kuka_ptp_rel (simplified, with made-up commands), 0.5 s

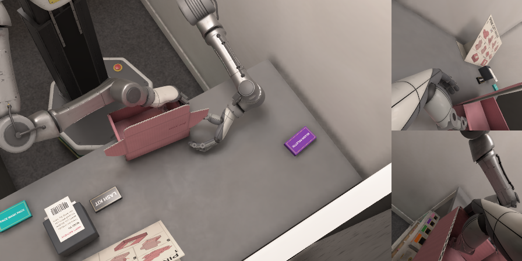R joints 40 39 -82 112 9 -37 29, 514 7 876, 30 8 -95, 30 94 17, 24, tips 15 31 134, 24 70 135, 7 71 135, -11 70 132. L joints 46 9 -19 47 89 -82 12, 625 -24 909, -73 -64 -23, -67 62 41, 64, tips 12 -11 134, 25 -90 135, 7 -91 135, -12 -91 131. Torso joints 853. Base. Camera 951 -451 2170, -23 32 -92, 74 68 5

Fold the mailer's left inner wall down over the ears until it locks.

R: PTP_REL {A1 3.39, A2 -1.14, A3 -1.96, A4 0.10, A5 3.70, A6 -4.18, A7 -0.25}
R: GRIP(4.0)
R: SET_thumb({thumb_x 0.4, thumb_y 6.6, thumb_z -2.8})
R: SET_index({index_x -0.8, index_y -5.2, index_z -1.2})
R: SET_middle({middle_x 0.0, middle_y -2.5, middle_z -0.6})
R: SET_ring({ring_x 0.0, ring_y -1.0, ring_z -0.1})
L: GRIP(63.8)
